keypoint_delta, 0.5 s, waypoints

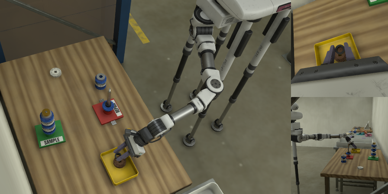R 67 1385 667, -66 71 -26, -37 0 93, 29. Camera 1457, 11 81 58, 99 -14 0

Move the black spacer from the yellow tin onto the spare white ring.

R366432597493500512501500503
